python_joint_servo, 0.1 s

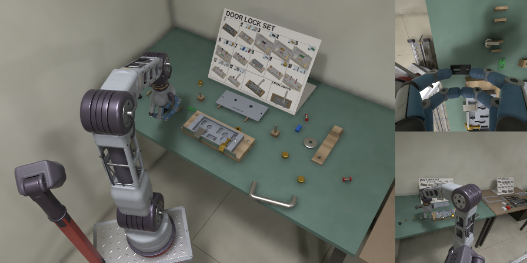R joints 20 0 119 0 61 29, 687 -136 91, 0 0 -100, 65 -76 0, 29, tips 18 -22 132, 18 22 131, -18 6 127, -18 -8 127. Torso joints 186. Base. Camera -295 -185 1143, 64 -3 -77, -17 -98 -10
arm.servo_j([0.355, 0.008, 2.071, 0.004, 1.059, 0.501])
arm.gripper.move(0.029)
arm.move_thumb(0.018, -0.022, 0.132)
arm.move_index(0.018, 0.022, 0.131)
arm.move_middle(-0.018, 0.006, 0.127)
arm.move_ring(-0.018, -0.008, 0.127)
torso.move(0.186)
base.move(0.000, 0.000, 0.000)

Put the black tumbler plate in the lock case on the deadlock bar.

arm.servo_j([0.487, -0.031, 2.116, -0.003, 1.060, 0.843])
arm.gripper.move(0.014)
arm.move_thumb(0.018, -0.015, 0.128)
arm.move_index(0.018, 0.011, 0.127)
arm.move_ring(-0.018, -0.008, 0.128)
